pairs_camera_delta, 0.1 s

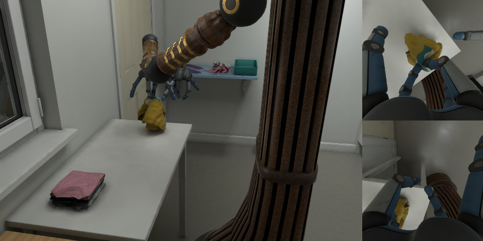R 2 -146 1907, 1 93 38, 69 26 -67, 20, tips 0 -20 179, 146 0 158, 0 20 179, -146 0 158. L -152 -129 1684, 1 92 38, 21 -37 90, 0, tips 0 9 176, 116 0 177, 4 -10 175, -115 0 177. Base. Camera 1521, -1 -92 -38

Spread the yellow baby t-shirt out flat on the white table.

R: position x=+0 y=+0 z=+0 grip=-1 thumb thumb_x=+0 thumb_y=-1 thumb_z=+0 middle middle_x=+0 middle_y=+0 middle_z=+0 ring ring_x=+0 ring_y=+0 ring_z=+0 | L: position x=+0 y=-1 z=+2 rotation rx=+0.1 ry=-1.0 rz=-0.5 thumb thumb_x=+0 thumb_y=-19 thumb_z=-13 index index_x=+1 index_y=+0 index_z=+0 middle middle_x=-4 middle_y=+27 middle_z=-20 ring ring_x=+0 ring_y=+0 ring_z=+0 | base forward=+0 left=+0 turn_left=+0.0
